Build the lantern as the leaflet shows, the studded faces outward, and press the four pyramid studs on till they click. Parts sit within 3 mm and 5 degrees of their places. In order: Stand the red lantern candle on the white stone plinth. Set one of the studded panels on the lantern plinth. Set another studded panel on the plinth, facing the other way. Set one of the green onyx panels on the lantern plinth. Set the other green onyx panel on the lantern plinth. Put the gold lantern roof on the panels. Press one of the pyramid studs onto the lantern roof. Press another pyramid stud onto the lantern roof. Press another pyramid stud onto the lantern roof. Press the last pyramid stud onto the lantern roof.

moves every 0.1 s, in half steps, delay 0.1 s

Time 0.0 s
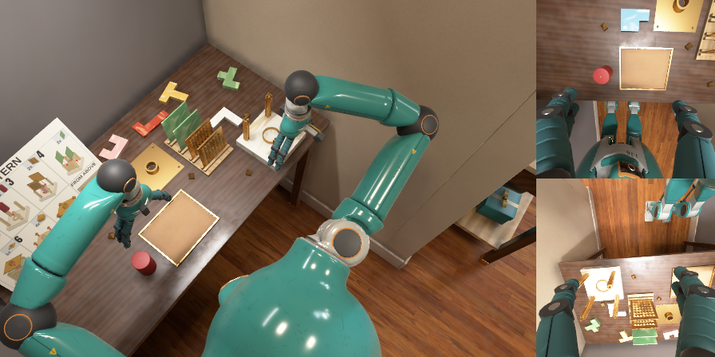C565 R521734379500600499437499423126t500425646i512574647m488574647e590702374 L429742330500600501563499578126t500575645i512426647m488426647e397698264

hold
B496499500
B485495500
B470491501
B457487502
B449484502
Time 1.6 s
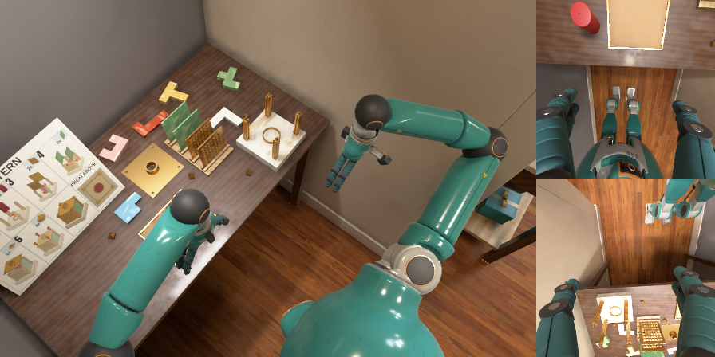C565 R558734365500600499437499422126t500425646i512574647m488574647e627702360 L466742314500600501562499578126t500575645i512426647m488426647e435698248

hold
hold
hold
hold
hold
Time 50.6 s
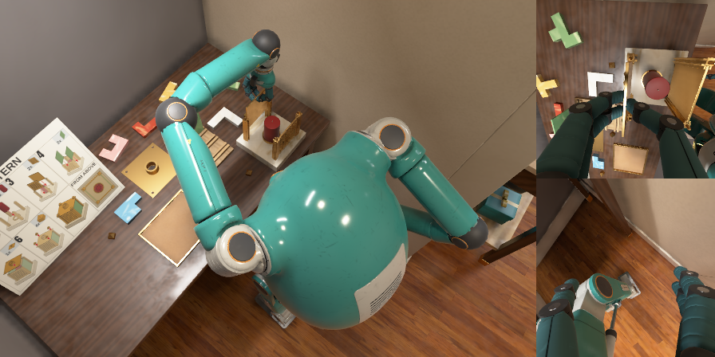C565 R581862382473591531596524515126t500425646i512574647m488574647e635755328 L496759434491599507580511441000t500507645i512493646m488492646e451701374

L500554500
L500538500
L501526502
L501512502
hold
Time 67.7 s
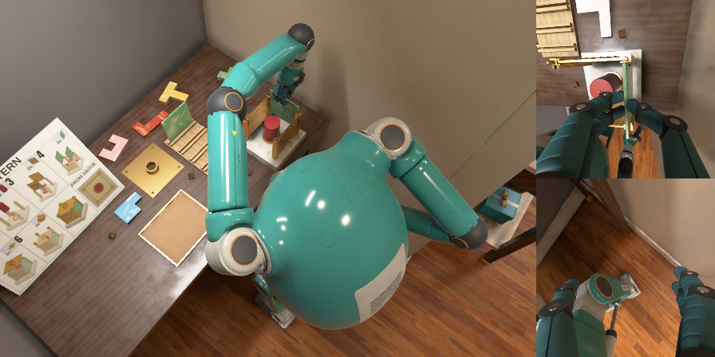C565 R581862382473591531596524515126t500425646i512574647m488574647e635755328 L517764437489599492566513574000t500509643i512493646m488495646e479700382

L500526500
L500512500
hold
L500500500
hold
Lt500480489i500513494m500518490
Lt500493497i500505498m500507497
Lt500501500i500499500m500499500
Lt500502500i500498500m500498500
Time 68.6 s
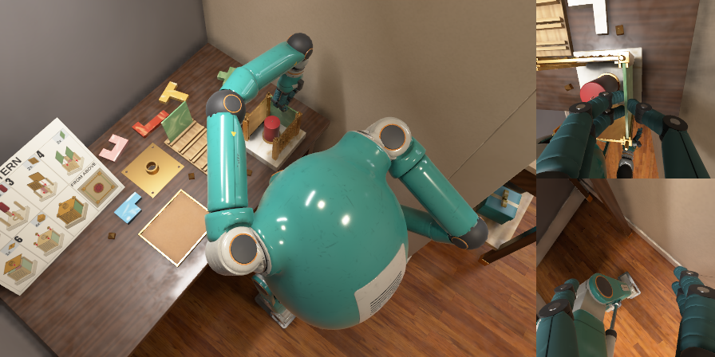C565 R581862382473591531596524515126t500425646i512574647m488574647e635755328 L517769437489599493566513574000t500510644i512492646m488494646e479702383

Lt500503500i500497500m500497500
Lt500504500i500496500m500496500
Lt500506501i500494500m500492500
hold
Lt500502501
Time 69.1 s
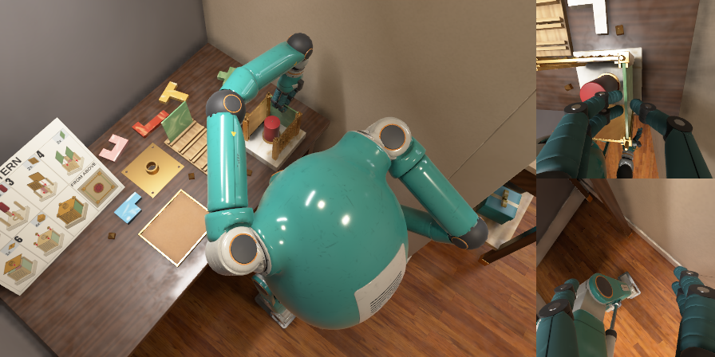C565 R581862382473591531596524515126t500425646i512574647m488574647e635755328 L517769437489599493566513574013t500516645i512486646m488487646e479702383

Li500498500m500497501
L500496500
L500478500
L496458501500502500500
L474442498499514498500
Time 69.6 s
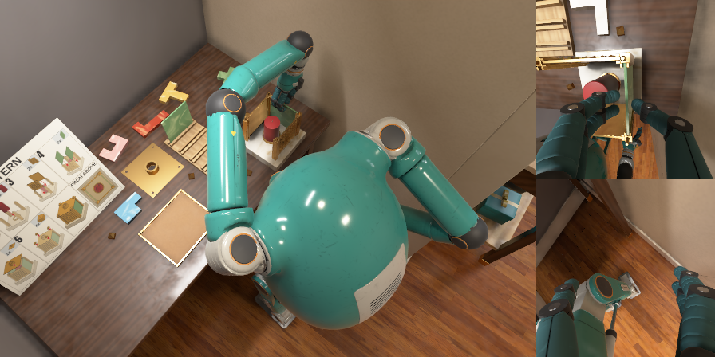C565 R581862382473591531596524515126t500425646i512574647m488574647e635755328 L517764437489599493567513573015t500517645i512484646m488484647e479700382

L446438496497526497500t500505500i500496500m500496500
L414460494496540493500i500495500m500495500
L393486492497552490500
L382500492497558490500
L384502491497558490500e409506464
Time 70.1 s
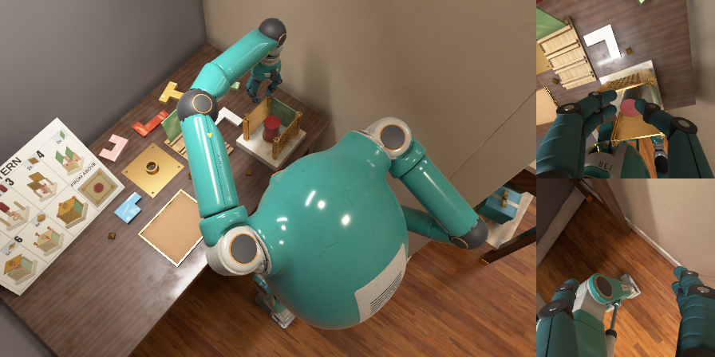C565 R581862382473591531596524515126t500425646i512574647m488574647e636755328 L493756436492600494591509541025t500521645i512480646m488480647e458696376

L384504493499558492500e416508462
L384508493499558492500
L384514491499558492500
L384516491499558492500
L386516492500558494500
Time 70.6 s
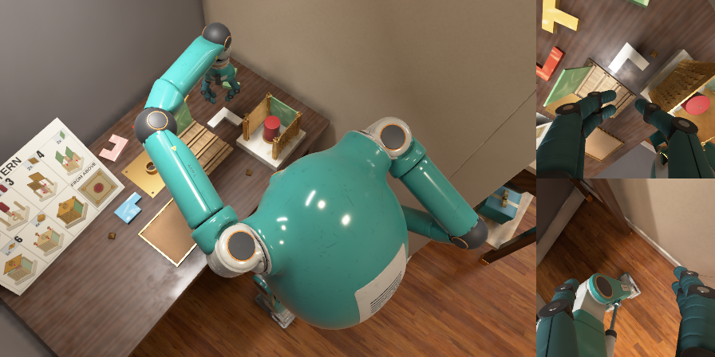C565 R581862382473591531596524515126t500425646i512574647m488574647e636755328 L461759434498600497599502488025t500522645i512479647m488479647e437701366

L386518492502558493500
L388518492502556493500
L395516494503552495500
L420512494503540497500
L448508496503528497500
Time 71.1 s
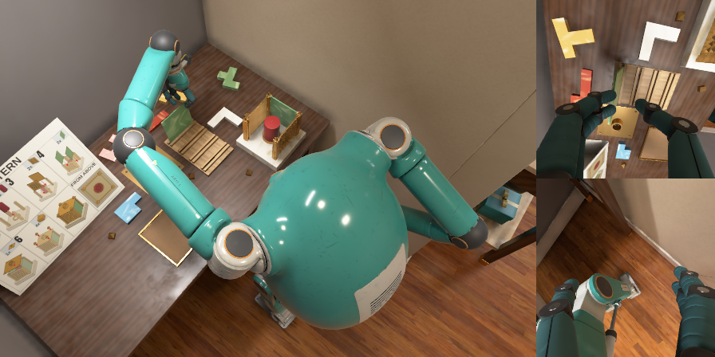C565 R581862382473591531596524515126t500425646i512574647m488574647e635755328 L434763432502600499583498444025t500522645i512479647m488479647e427708358

L472504498502516499500
hold
hold
hold
hold
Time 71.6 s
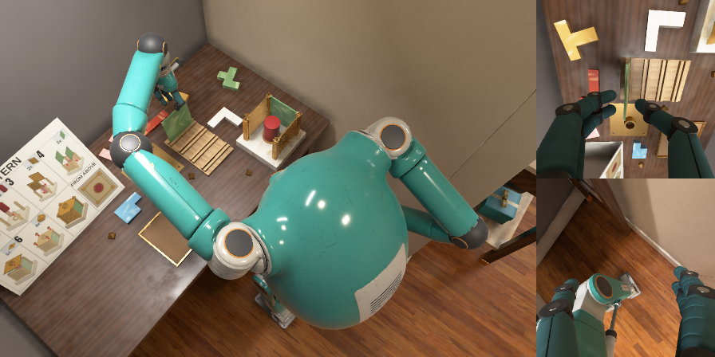C565 R581862382473591531596524515126t500425646i512574647m488574647e636755328 L430764431502600499579498438025t500522645i512479647m488479647e426709358

L499514498t500497500i500504500m500505500
L499528496498498501500t500496500i500505500m500506500
L496536495
L499534498i500502500m500502499
L499532498t500491497i500507498m500507497
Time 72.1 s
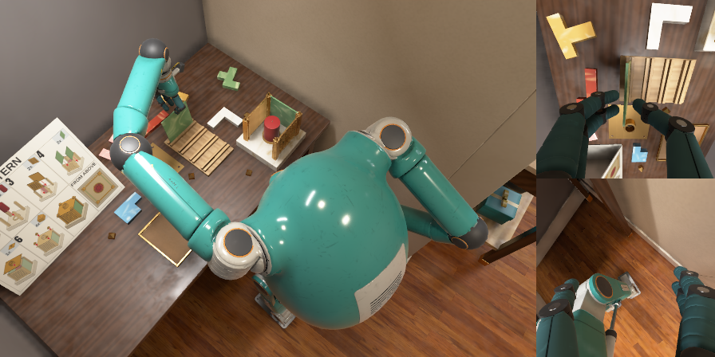C565 R581862382473591531596524515126t500425646i512574647m488574647e635755328 L430770431502600498579498439017t500518645i512484647m488485647e425712357

L502526499t500499499i500502499m500502499
L500514500499500498500t500494498i500506498m500506498
L500506500t500502501i500499500m500498501
L500500500500500500500t500496500i500503500m500502500
Lt500503502i500497502m500496502
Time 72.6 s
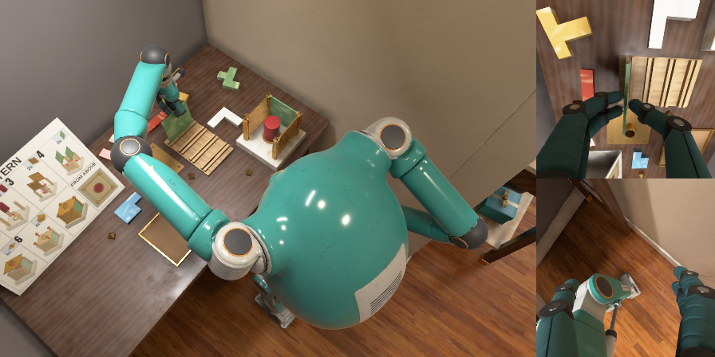C565 R581862382473591531596524515126t500425646i512574647m488574647e635755328 L430774431503600498579497439008t500513644i512488645m488488645e425714357

hold
Li500497501
Lt500496500i500505500m500504500
Lt500496500i500505500
Lt500496500i500505500m500505500
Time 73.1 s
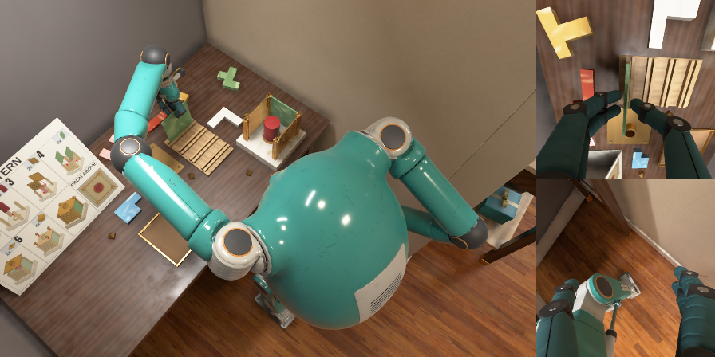C565 R581862382473591531596524515126t500425646i512574647m488574647e635755328 L430774431502600498579497439007t500512645i512489647m488488647e425714357

Lt500496500i500505500m500505500
Lt500496500i500505500m500505500
Lt500498500i500505500m500505500
Lt500490495i500508496m500508496
Lt500479488i500516491m500515491
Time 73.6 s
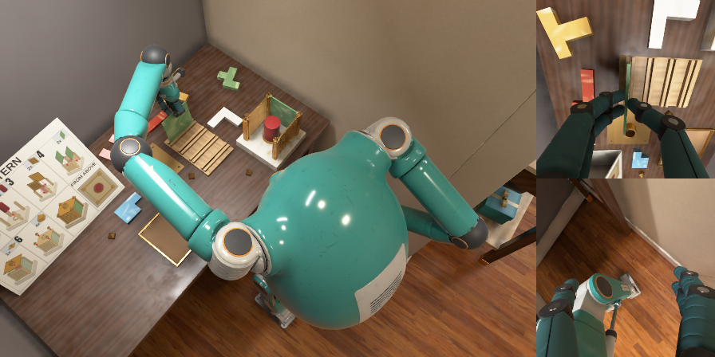C565 R581862382473591531596524515126t500425646i512574647m488574647e635755328 L430774431502600498579497439000t500510646i512493647m488493647e425714357

Lt500471481i500522486m500521487
Lt500473483i500521488
L500490500t500473483i500522488m500521489
L499472503
L499452503
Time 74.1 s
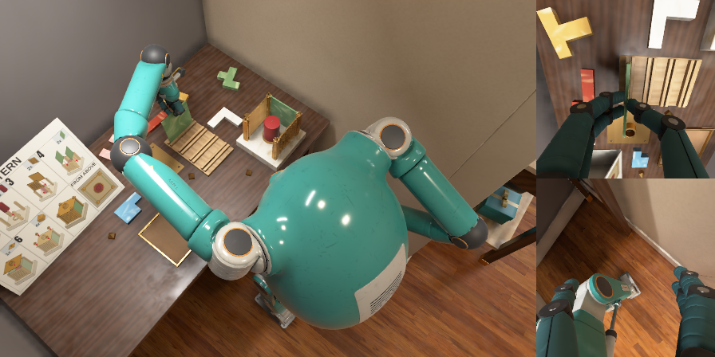C565 R581862382473591531596524515126t500425646i512574647m488574647e635755328 L429771431502600498579497439000t500508644i512494646m488493646e425713357

L503436501
L506434500
L510448497
L508468498
L504486499
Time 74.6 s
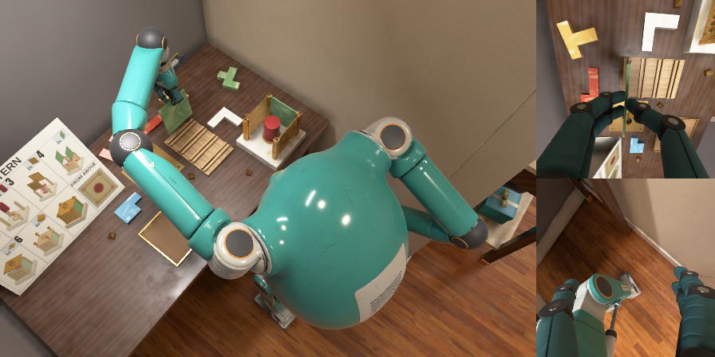C565 R581862382473591531596524515126t500425646i512574647m488574647e636755328 L431757431502600498579497439000t500508644i512494646m488493646e427706358

hold
hold
L514488485498490501500e496480487
L530474469498476501500e488470475
L550456453499462503500
